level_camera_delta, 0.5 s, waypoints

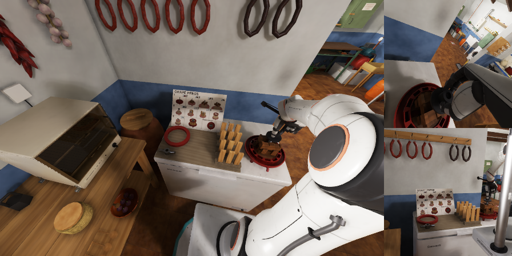R 493 561 496, 1 100 2, 83 -2 55, 27, tips 21 41 176, 33 90 178, 9 89 178, -14 61 79, -31 59 72. Base. Head 12 46. Camera 1637, 0 72 69, 100 0 0

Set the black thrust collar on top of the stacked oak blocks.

R499511500500500500485t503534488i497482494m499485493r500500500l501500500 E500500
